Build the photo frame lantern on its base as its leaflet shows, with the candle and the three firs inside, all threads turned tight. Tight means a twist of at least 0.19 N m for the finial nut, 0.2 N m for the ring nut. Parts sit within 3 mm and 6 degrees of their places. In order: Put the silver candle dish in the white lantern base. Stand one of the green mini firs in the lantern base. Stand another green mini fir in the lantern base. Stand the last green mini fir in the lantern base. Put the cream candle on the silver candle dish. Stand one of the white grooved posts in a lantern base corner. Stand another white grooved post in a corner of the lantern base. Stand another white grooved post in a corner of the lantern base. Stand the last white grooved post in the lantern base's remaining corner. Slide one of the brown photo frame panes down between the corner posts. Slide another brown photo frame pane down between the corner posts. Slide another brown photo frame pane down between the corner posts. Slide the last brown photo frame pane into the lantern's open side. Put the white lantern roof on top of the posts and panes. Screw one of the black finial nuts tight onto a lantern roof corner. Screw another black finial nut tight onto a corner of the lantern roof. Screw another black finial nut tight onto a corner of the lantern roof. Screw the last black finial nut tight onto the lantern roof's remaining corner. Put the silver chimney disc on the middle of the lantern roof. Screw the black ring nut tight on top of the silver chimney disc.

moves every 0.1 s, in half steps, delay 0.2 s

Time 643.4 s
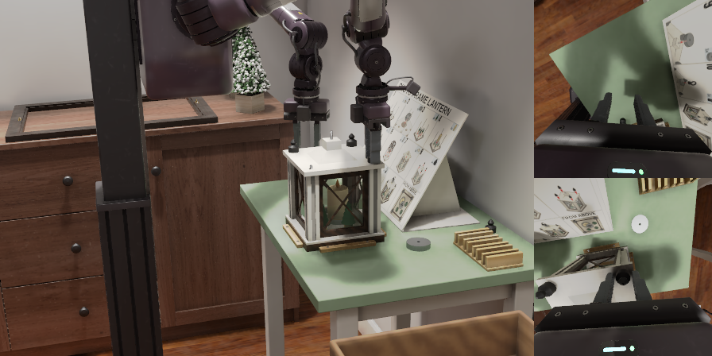C518 R548623652500600500532500405031e537511591 L516639732500600500597500474038e478532782

R497500496500396500500e502504501
R498498499500396500500e502504496
R498500499500398500500
R499500497500404500500e502504501
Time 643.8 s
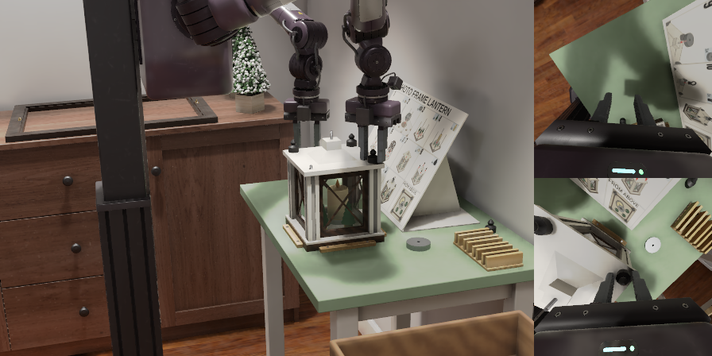C518 R548623652500600500591500458031e537511591 L516639732500600500597500474038e478531782

R496498498500440500500
R496498498500480500500
hold
R498500499500500500482
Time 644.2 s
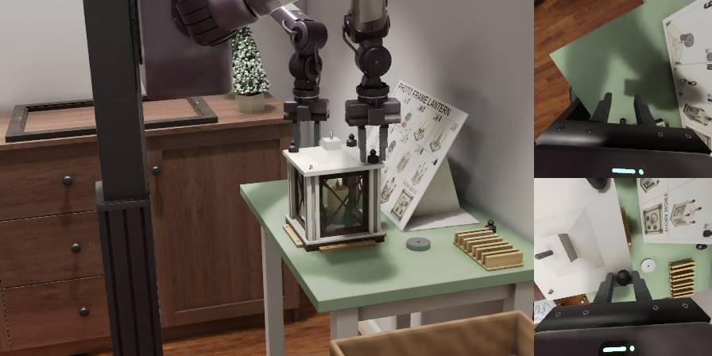C518 R548623652500600500599500512031e537511591 L516639732500600500597500474038e478531782

hold
hold
hold
hold
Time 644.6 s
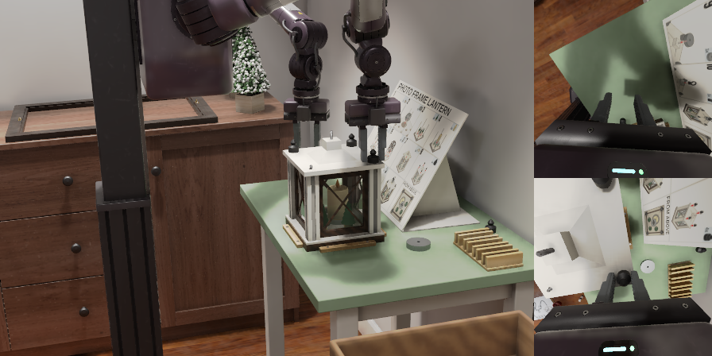C518 R548623652500600500599500513024e537511591 L516639732500600500597500474038e478531782

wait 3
R496498498500516500500
R496498498500538500500
R496498498502564501500
R496498498502588501500
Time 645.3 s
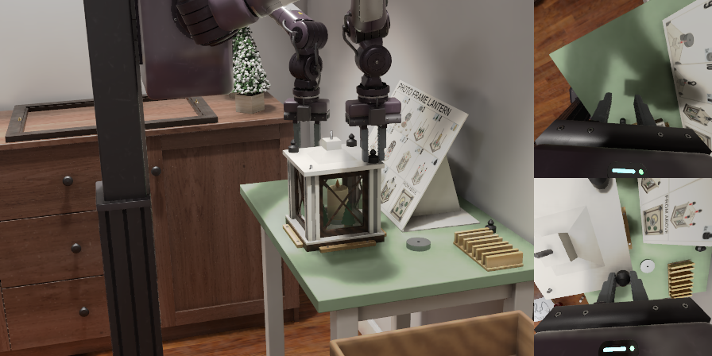C518 R548623652500600500600500504024e537512591 L516639732500600500597500474038e478531782

R495498497500598500500
R495498497500600500500
R495498497500600500500e504520493
R495498497501600498500
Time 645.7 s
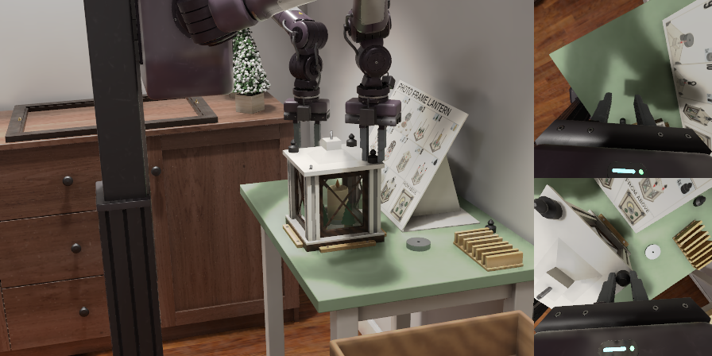C518 R548623652500600500581500442024e538518587 L516639732500600500597500474038e478531782

R495498497501600498500
R495498497502600501500
R495498497502600501500e502518496
R495498497502598501500
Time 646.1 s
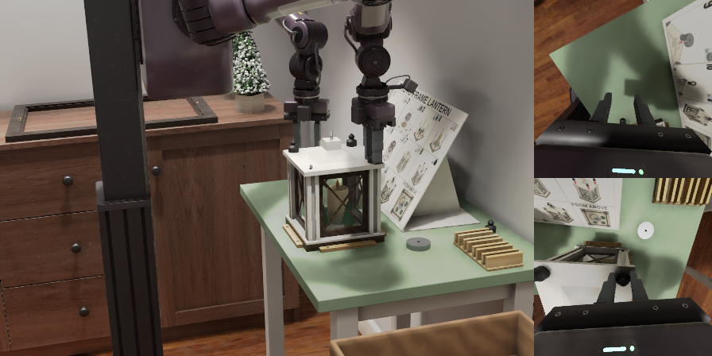C518 R548623652501600500519500402024e538522585 L516639732500600500597500474038e478531782

R494498499502600501500
R496498500502600501500
R496498500502600501500e501500503
R496498500502600501500e501492507
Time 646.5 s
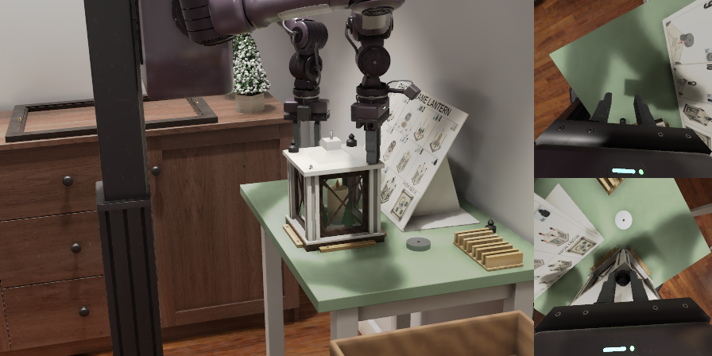C518 R548623652500600499446500416024e539526584 L516639732500600500597500474038e478532782

R496498500501600498500
R497498496501602498500e500502500
R498498495502600501500e499494502
R496498495502600501500
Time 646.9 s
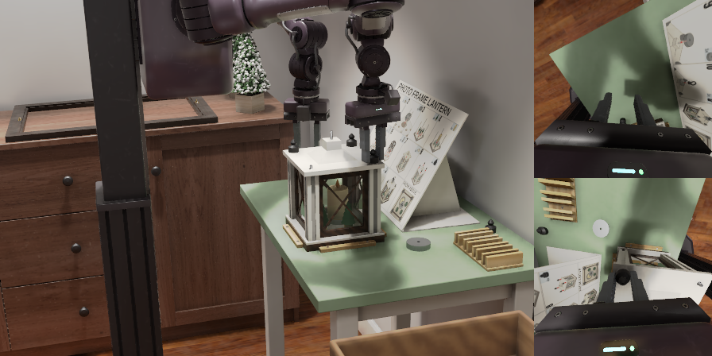C518 R548623652501600500403501476024e539526584 L516639732500600500597500474038e478532782

R495498497500602500500e502500505
R496498498500598500500e502496505
R496498500500576500500
R496498498500550500500e501504498
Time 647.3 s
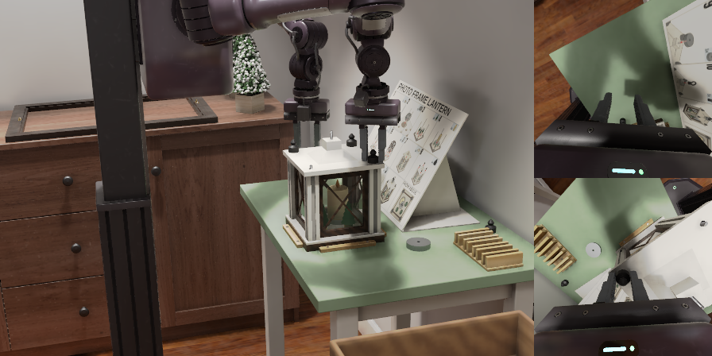C518 R548623652500600500413500549024e539525585 L516639732500600500597500474038e478531782

R496498498502526501500
hold
hold
R498498499500502500515
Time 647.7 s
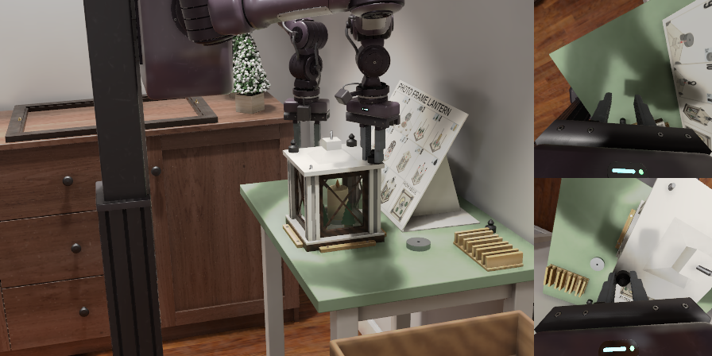C518 R548623652500600500432500573023e539526584 L516639732500600500597500474038e478531782

hold
hold
hold
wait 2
R498496499
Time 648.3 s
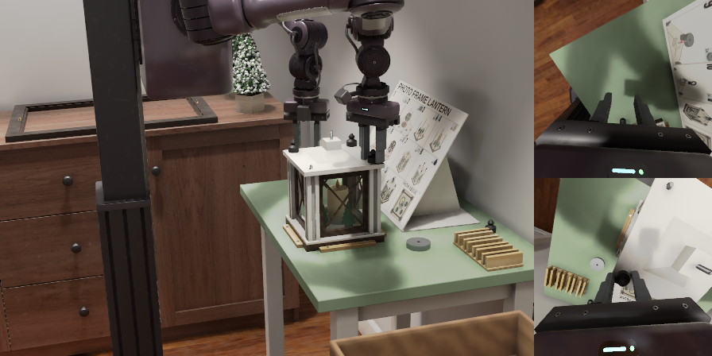C518 R548623652500600500432500574038e539526584 L516639732500600500597500474038e478531782

R498484499
R498468499e496472503
R502452496e491452500
R509444491500498500500e488456496
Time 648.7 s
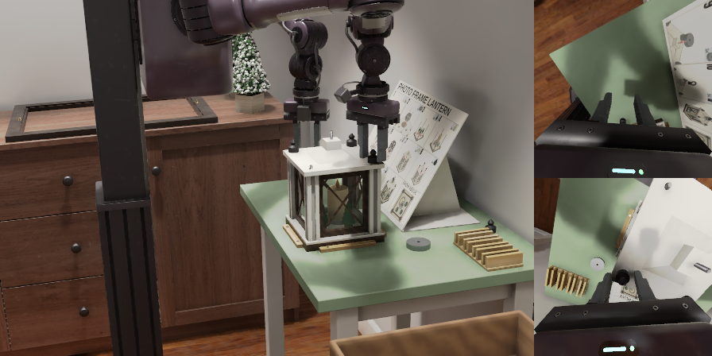C518 R548621652500600500433500574038e538523584 L516639732500600500597500474038e478531782

R531456480501496498500
R556478471505496496500
R577502466511494488500
R588518470519492481500
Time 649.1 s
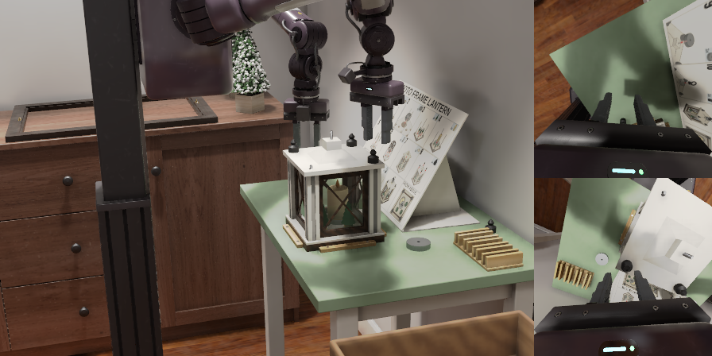C518 R553611649501600501431500573038e535517580 L516639732500600500597500474038e478532782

R588528479524492476500
R586536487525494475500e486532459
R587542498525494475500e492534473
R588546505524494476500e499540486
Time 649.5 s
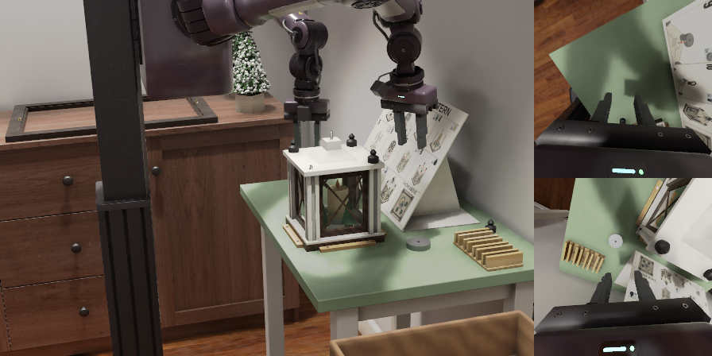C518 R573616644515598516427500569038e532523569 L516639732500600500597500474038e478531782

R586550513522492480500e506542501
R583554519520492483500
R578558528514494487500
R572562531508494493500
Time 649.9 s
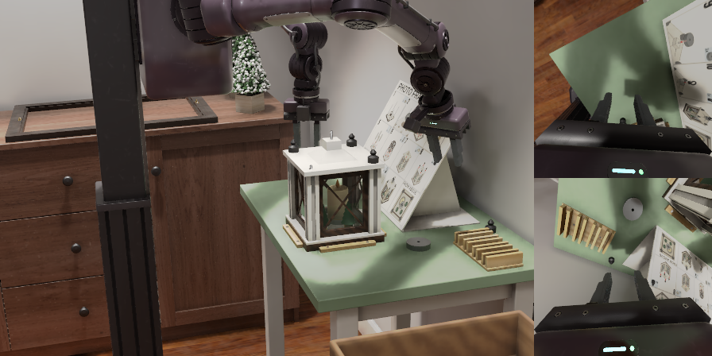C518 R592626646528590533424500565038e533531569 L516639732500600500597500474038e478532782

R565566536505494496500
R559570538502494496500
R548576537501496498500e522560595
R538576531500498500500
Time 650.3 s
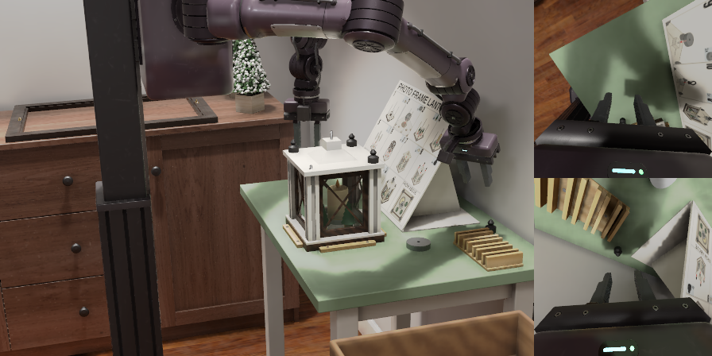C518 R609641652530587539421500561038e539543584 L516639732500600500597500474038e478532782

R521560520500498500500
R504540509
R496518503501500498500 L496498498
hold
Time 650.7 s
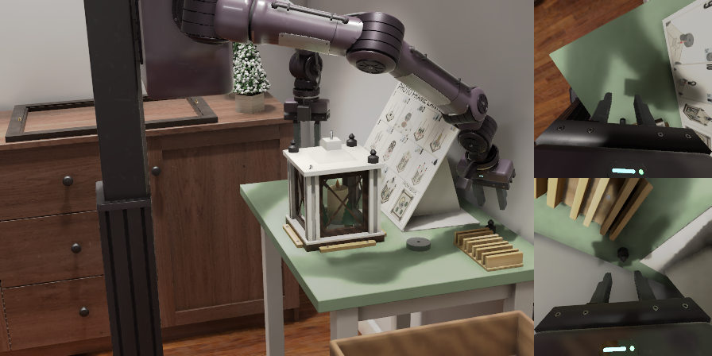C518 R616656658529587540419500559038e540553597 L516639732500600500597500474038e478531782

hold
hold
hold
hold
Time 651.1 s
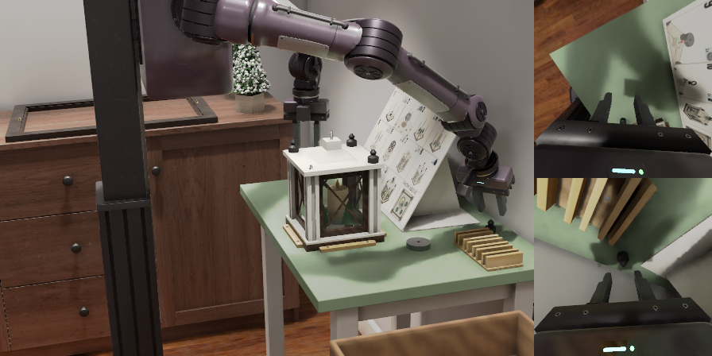C518 R616657658530587540419500559038e540554597 L516639732500600500597500474038e477531782

hold
R496498500
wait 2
R497508501
R496518500
R496530498
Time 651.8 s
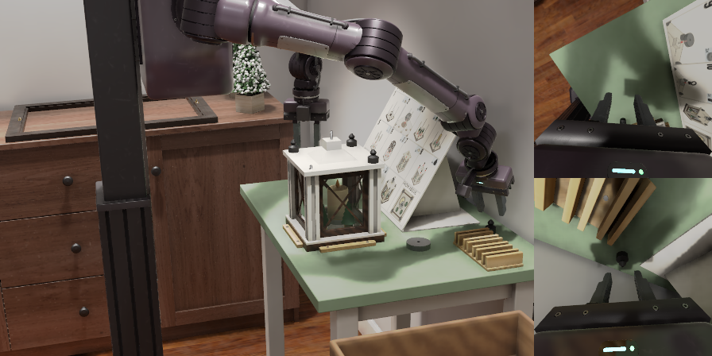C518 R616658658530587540419500559038e540555598 L516639732500600500597500474038e478531782

R499536497
R496534500
R496522498
R496508498
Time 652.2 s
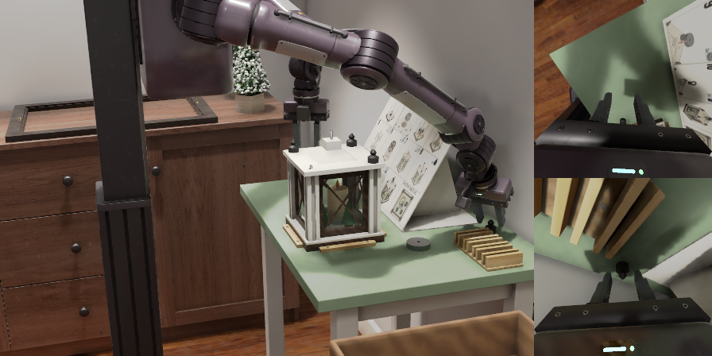C518 R616666658529587540419500559038e538561603 L516639732500600500597500474038e478531782

hold
hold
R498498499502500501462
hold
hold
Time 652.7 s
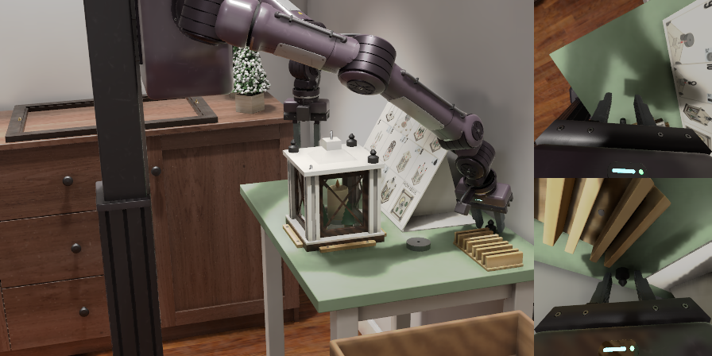C518 R616667658529587540419500559038e538562604 L516639732500600500597500474038e478531782

hold
hold
hold
hold
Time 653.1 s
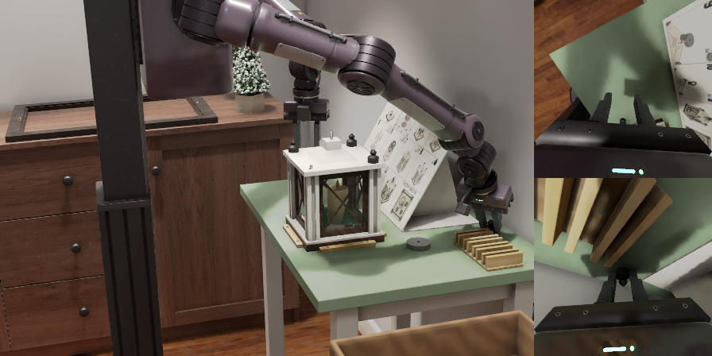C518 R616667659529587541419499559023e538562604 L516639732500600500597500474038e478531782

hold
hold
hold
R496496495
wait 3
R496480498
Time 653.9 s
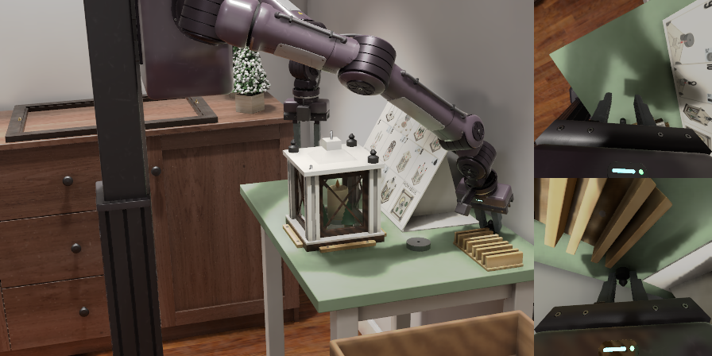C518 R616667658529587541419499559023e538562603 L516639732500600500597500474038e478531782

R494460499500496500500
R484436492500486500500
R469418486500472500500e513430450
R454410480500456500500
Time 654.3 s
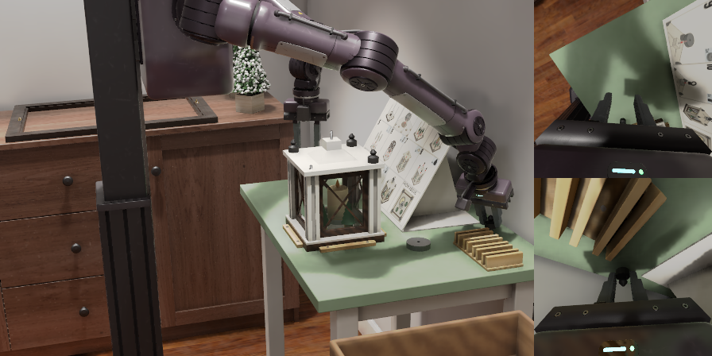C518 R615662658528587541418500557023e539556597 L516639732500600500597500474038e477531782

R438416476500442500500e500434448
R428426473499430502500e495450459
R424434473499424502500e496458473
R421440474501422503500e498462487
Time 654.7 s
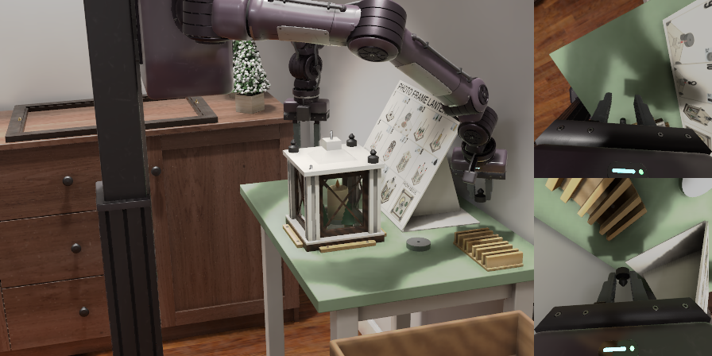C518 R604643654512587548403501524023e539540584 L516639732500600500597500474038e478531782

R419446473499422502500e501462498
R421450474499422502500e504464514
R420454476499422502500e505470525
R419458478499420502500e508474531
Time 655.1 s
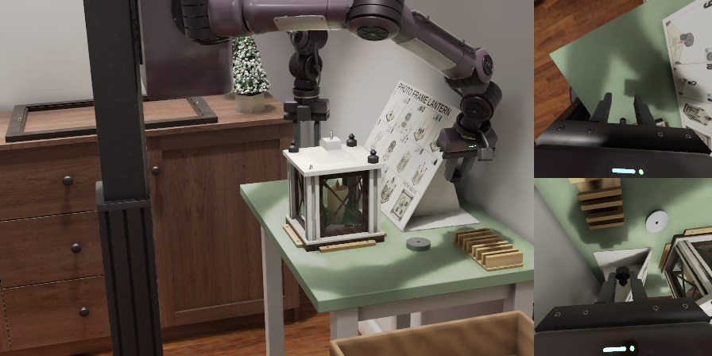C518 R588631648484587547406501466023e538531581 L516639732500600500597500474038e478531782

R421462479499420502500e510478537
R421464479499422502500e508476540
R422466481499420502500e507468547
R423468482499420502500
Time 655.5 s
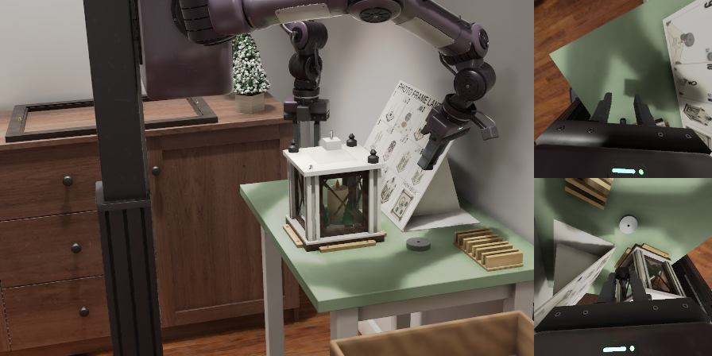C518 R571622643460587529441500419023e539525586 L516639732500600500597500474038e478532782

R425470483499422502500
R426472486499422502500
R427474489499422502500
R430476490500422500500
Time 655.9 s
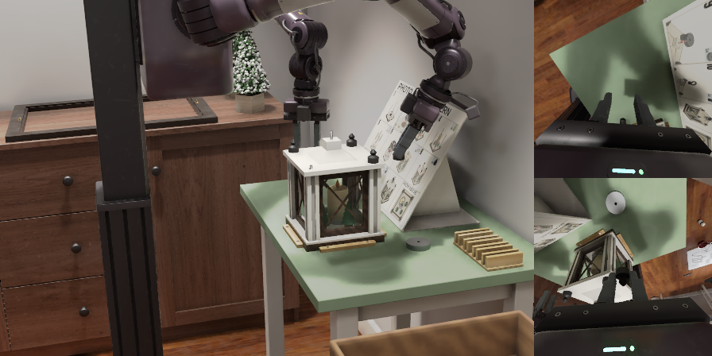C518 R555615639451587502497500400023e538514595 L516639732500600500597500474038e477532782

R433476494500422500500
R435478495498422499500
R435482500500424500500
R435484504499424502500e477460556
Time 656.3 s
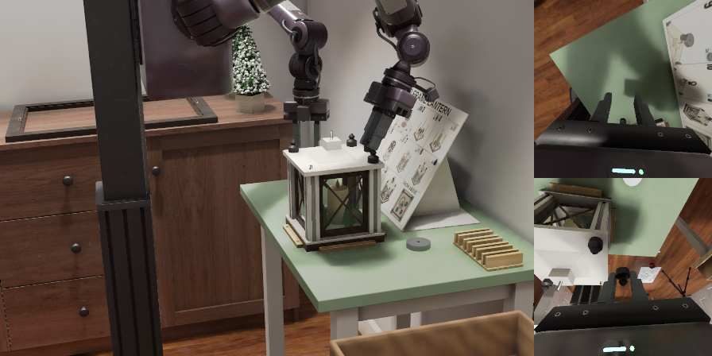C518 R540610638459587473555500416023e535503605 L516639732500600500597500474038e478532782

R436486505499424502500e475462561
R438490510500424500500
R439496513500424500500
R443504513500432500500
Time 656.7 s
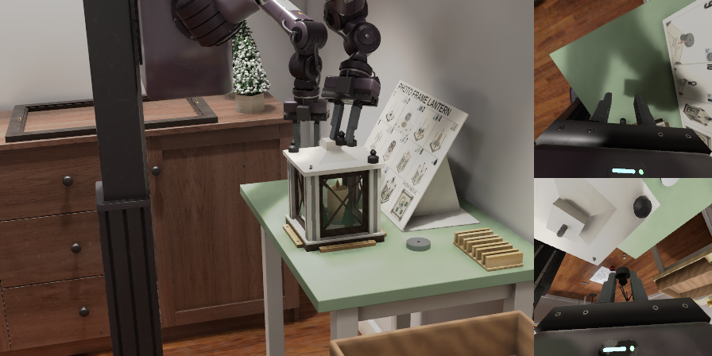C518 R526607639481587454592500462023e529495617 L516639732500600500597500474038e478531782

R451514515500442500500
R470522509502464501500
R486522501501486503500
R496514498
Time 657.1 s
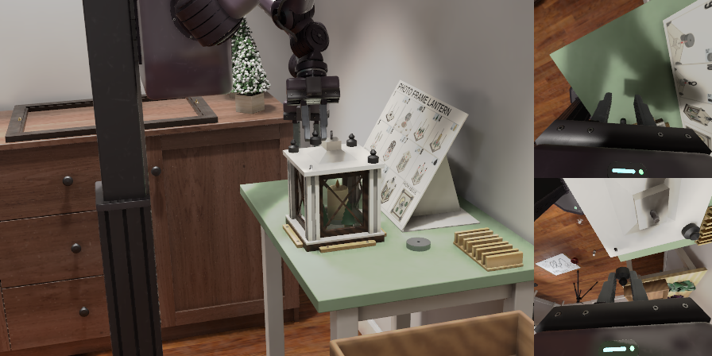C518 R515609643505587450599500510023e526494628 L516639732500600500597500474038e478531782

R499504497501500498500
hold
R496498498
hold
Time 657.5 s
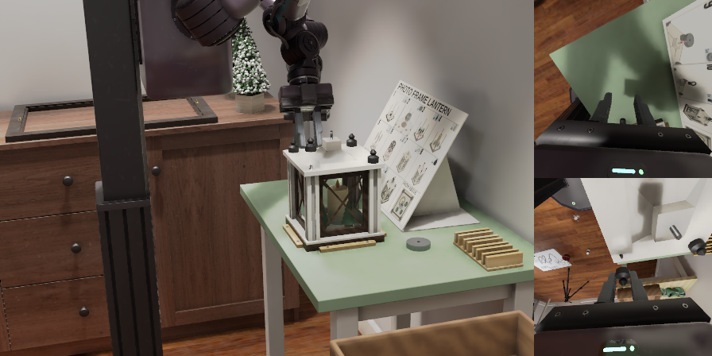C518 R514612643507587451599500513023e526496629 L516639732500600500597500474038e478531782

R499504497
R499510497
R499514497
R497514496
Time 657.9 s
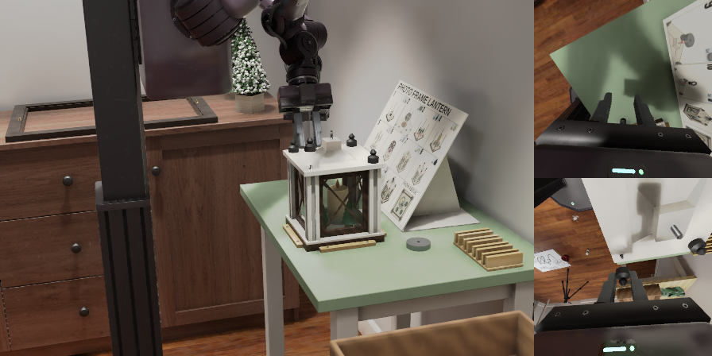C518 R514612643507587451599500513023e526496630 L516639732500600500597500474038e478531782

R497514496
R497514496
R497514496
R499514497
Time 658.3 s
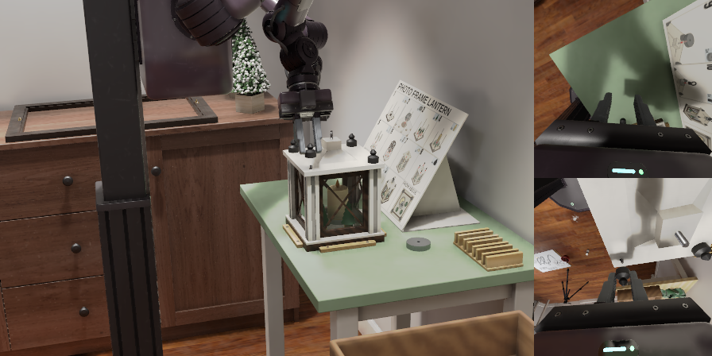C518 R514616643507587451599500513023e527499632 L516639732500600500597500474038e478531782

R499514497
R498514499
R496512498
R497510496
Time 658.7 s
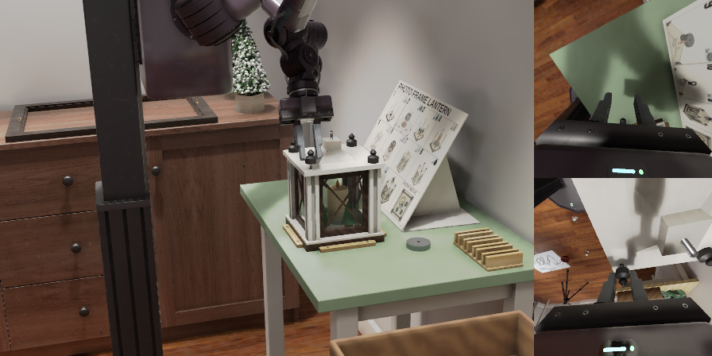C518 R514619643507587451599500513023e528501633 L516639732500600500597500474038e478531782

R497506496
hold
hold
R496502498500498500510
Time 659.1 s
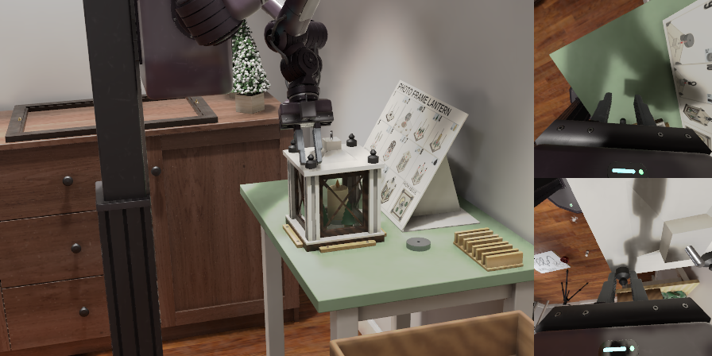C518 R514621643507587451599500513023e528502634 L516639732500600500597500474038e478531782

R496502498500498500508
hold
R497502496
R499500497504500500500
R499500497511500501500
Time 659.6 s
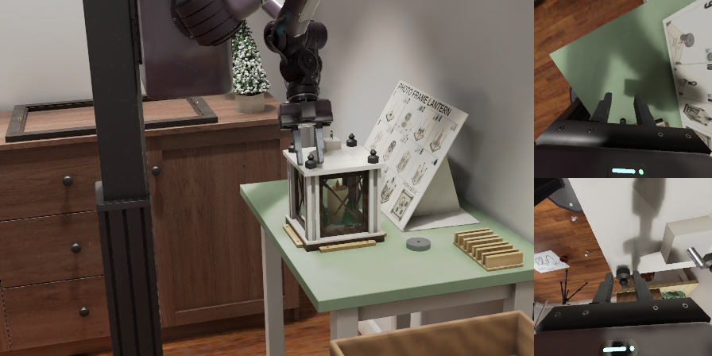C518 R514621643507587451599500514033e528503634 L516639732500600500597500474038e478532782

R498500499519502503500e510484455
R498500499529500504500
R498500499534500504500
R497500501534500504500
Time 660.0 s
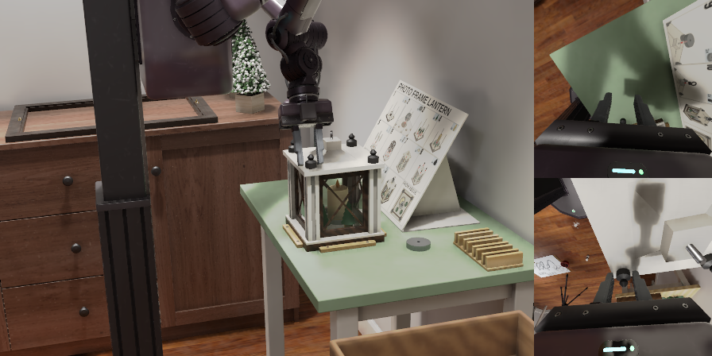C518 R514621643505592460599500513031e530500624 L516639732500600500597500474038e478531782

R497500501534500504500
R496500503534500504500
R496500503529500504500e507520404
R497500501523500503500
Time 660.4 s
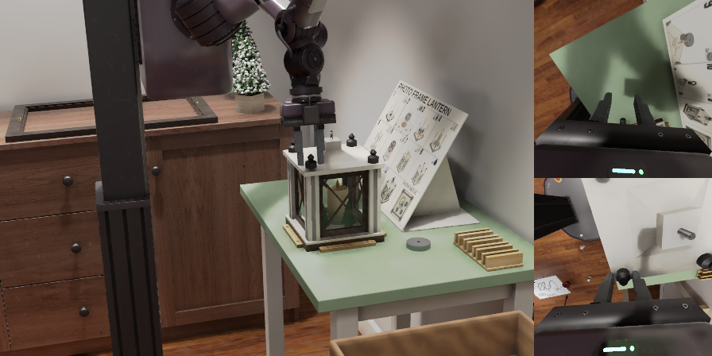C518 R514622643502599485599500514031e532498604 L516639732500600500597500474038e478532782

R498500499515500501500e501518446
hold
hold
hold
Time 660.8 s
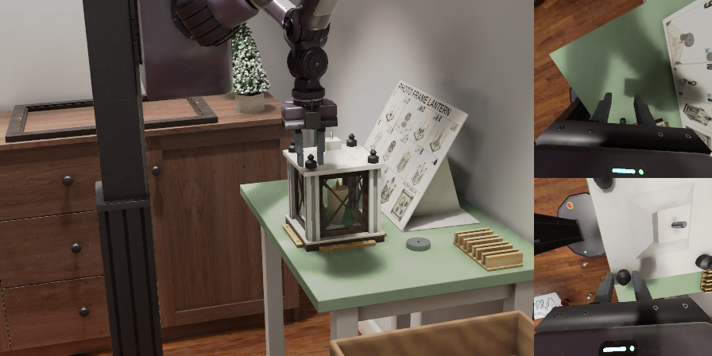C518 R514622644500600500599500513031e533502592 L516639732500600500597500474038e478531782

hold
hold
R499500497
R501500498
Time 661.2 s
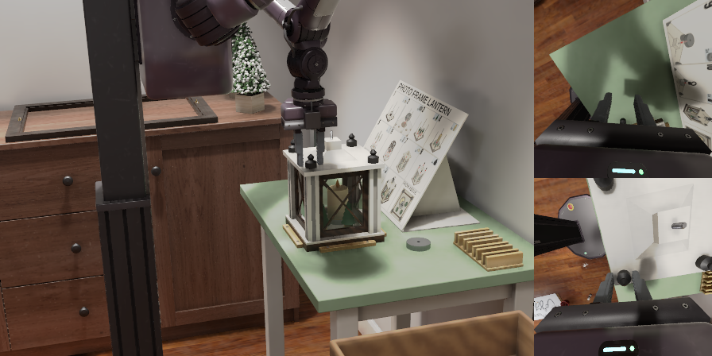C518 R514622644500600500599500514031e533502592 L516639732500600500597500474038e478531782

hold
hold
hold
R496500498500484500500e507520486
R496500498500464500500e512540473
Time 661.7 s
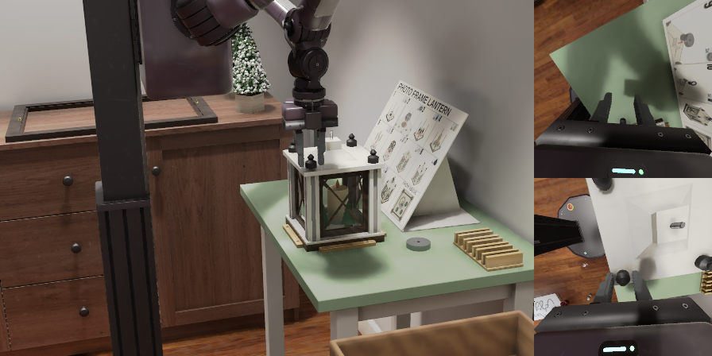C518 R514622644500600500599500514031e533502592 L516639732500600500597500474038e478531782

R499500497500438500500e513552466
R499498497500414500500
R499498497498406499500e507524488
R496500498498404499500
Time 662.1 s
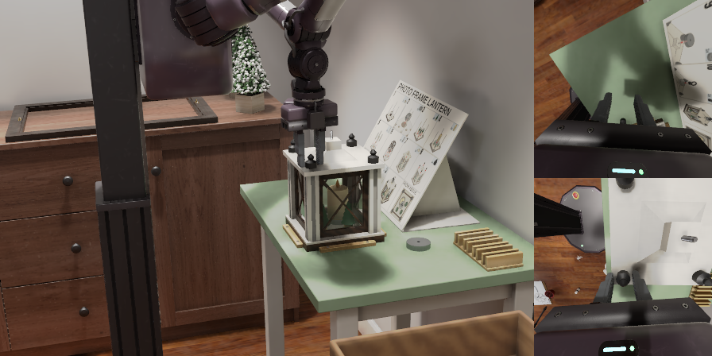C518 R514622644500600500588500548031e535510587 L516639732500600500597500474038e478532782

R496500498500402500500
R498500499500402500500
R498500499500404500500
R498498499500410500500
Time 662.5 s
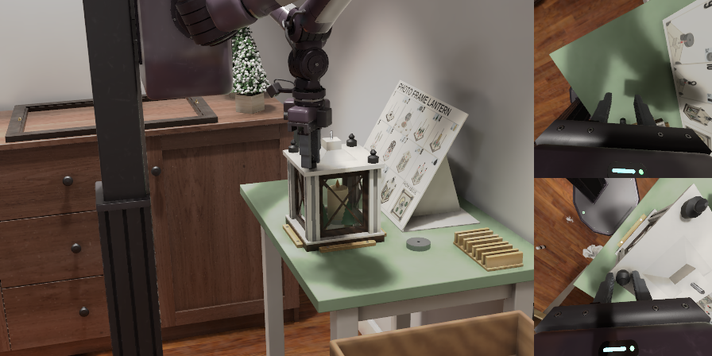C518 R514622644500600500532500595031e536511587 L516639732500600500597500474038e478531782

R498498499500444500500
hold
hold
R499500497500500500482
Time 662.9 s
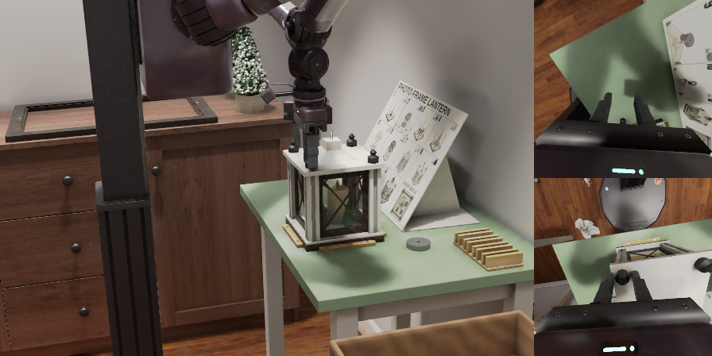C518 R514622644500600500480500598031e535509587 L516639732500600500597500474038e478532782

hold
hold
hold
hold
hold
